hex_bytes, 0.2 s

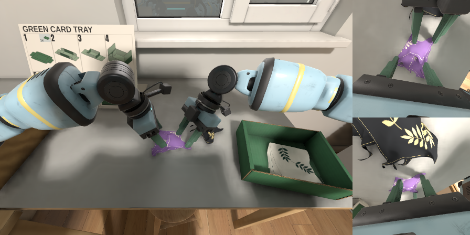R 26 356 257, -46 85 -26, 49 0 -87, 46. L -51 343 260, 34 94 6, 26 -3 -96, 65. Base. Head 0 46. Camera 1153, 0 71 70, 100 0 0

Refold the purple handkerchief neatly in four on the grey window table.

80080080080080080095A82A8557F48887CF82E897800800800800800
